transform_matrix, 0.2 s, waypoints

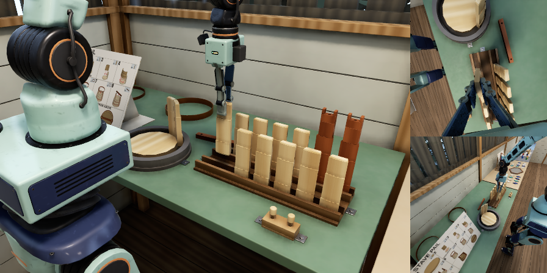R 418 -111 216, 0 0 -100, 100 7 0, 14. Base. Camera -274 -572 545, 71 54 -45, 60 -80 -1
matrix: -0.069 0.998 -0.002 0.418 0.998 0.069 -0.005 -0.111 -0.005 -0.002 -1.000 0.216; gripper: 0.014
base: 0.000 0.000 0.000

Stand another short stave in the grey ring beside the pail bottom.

matrix: -0.388 0.922 -0.009 0.416 0.922 0.388 0.002 -0.081 0.005 -0.007 -1.000 0.233; gripper: 0.001
